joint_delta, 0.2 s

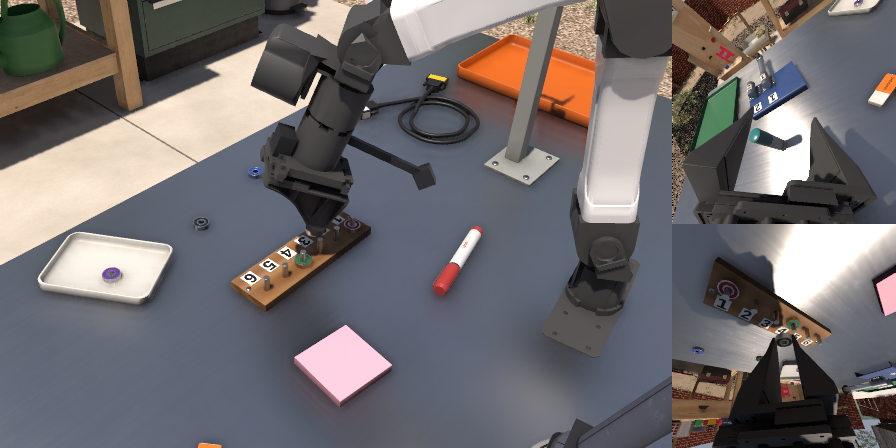R joints 24 8 108 43 85 -16, 378 -153 65, 28 22 -93, -66 75 -2, 21. L joints -51 -75 169 34 42 104, 270 313 125, 91 -6 -42, -34 -68 -64, 75. Camera 21 402 600, 40 -67 -63, -84 -54 4

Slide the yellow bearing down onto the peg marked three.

R484491525485492484490
